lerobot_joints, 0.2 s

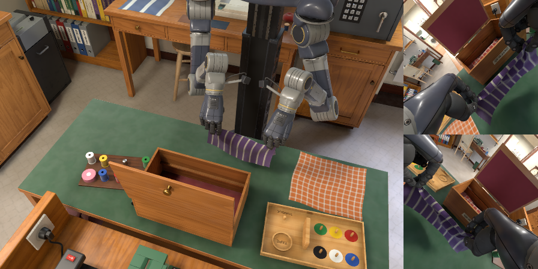R joints -21 32 -15 108 -4 -103 17, 454 14 166, 1 0 -100, 96 29 1, 0, tips 17 34 123, 23 52 124, 5 44 124, -10 43 56, -22 42 51. L joints 51 33 -54 123 27 -101 14, 440 203 165, 0 0 -100, -99 15 0, 0, tips 16 -35 123, 23 -44 123, 5 -44 124, -10 -43 56, -22 -42 51. Torso joints 582. Base. Camera 1195 304 1040, -60 -28 -75, -41 91 -2
{"right_j1.pos": -21.4, "right_j2.pos": 31.5, "right_j3.pos": -14.8, "right_j4.pos": 108.0, "right_j5.pos": -4.3, "right_j6.pos": -103.1, "right_j7.pos": 17.2, "right_grip.pos": 0, "right_thumb_x.pos": 16.8, "right_thumb_y.pos": 34.3, "right_thumb_z.pos": 122.6, "right_index_x.pos": 23.3, "right_index_y.pos": 51.6, "right_index_z.pos": 123.9, "right_middle_x.pos": 4.6, "right_middle_y.pos": 43.8, "right_middle_z.pos": 123.6, "right_ring_x.pos": -9.9, "right_ring_y.pos": 43.2, "right_ring_z.pos": 55.8, "right_little_x.pos": -21.9, "right_little_y.pos": 41.6, "right_little_z.pos": 51.0, "left_j1.pos": 51.0, "left_j2.pos": 32.9, "left_j3.pos": -54.1, "left_j4.pos": 123.3, "left_j5.pos": 26.8, "left_j6.pos": -101.0, "left_j7.pos": 14.3, "left_grip.pos": 0, "left_thumb_x.pos": 16.2, "left_thumb_y.pos": -35.3, "left_thumb_z.pos": 122.8, "left_index_x.pos": 23.1, "left_index_y.pos": -44.2, "left_index_z.pos": 123.3, "left_middle_x.pos": 5.3, "left_middle_y.pos": -43.7, "left_middle_z.pos": 123.9, "left_ring_x.pos": -9.7, "left_ring_y.pos": -42.7, "left_ring_z.pos": 55.7, "left_little_x.pos": -21.9, "left_little_y.pos": -41.7, "left_little_z.pos": 51.0, "t1.pos": 582.2, "forward.pos": 0.0, "left.pos": 0.0, "turn_left.pos": 0.0}

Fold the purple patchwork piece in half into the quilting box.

{"right_j1.pos": -19.2, "right_j2.pos": 36.6, "right_j3.pos": -12.7, "right_j4.pos": 107.0, "right_j5.pos": -1.6, "right_j6.pos": -106.6, "right_j7.pos": 13.9, "right_grip.pos": 0, "right_thumb_x.pos": 16.3, "right_thumb_y.pos": 41.3, "right_thumb_z.pos": 120.7, "right_index_x.pos": 22.5, "right_index_y.pos": 49.7, "right_index_z.pos": 123.1, "right_middle_x.pos": 4.9, "right_middle_y.pos": 39.7, "right_middle_z.pos": 121.2, "right_ring_x.pos": -10.0, "right_ring_y.pos": 42.7, "right_ring_z.pos": 55.8, "right_little_x.pos": -21.4, "right_little_y.pos": 41.5, "right_little_z.pos": 51.3, "left_j1.pos": 43.2, "left_j2.pos": 40.9, "left_j3.pos": -50.0, "left_j4.pos": 120.3, "left_j5.pos": 30.0, "left_j6.pos": -104.2, "left_j7.pos": 20.5, "left_grip.pos": 0, "left_thumb_x.pos": 16.3, "left_thumb_y.pos": -43.4, "left_thumb_z.pos": 119.9, "left_index_x.pos": 21.5, "left_index_y.pos": -40.4, "left_index_z.pos": 121.6, "left_middle_x.pos": 5.1, "left_middle_y.pos": -39.7, "left_middle_z.pos": 121.6, "left_ring_x.pos": -9.9, "left_ring_y.pos": -42.1, "left_ring_z.pos": 56.0, "left_little_x.pos": -21.5, "left_little_y.pos": -41.7, "left_little_z.pos": 51.1, "t1.pos": 582.2, "forward.pos": 0.0, "left.pos": 0.0, "turn_left.pos": 0.0}
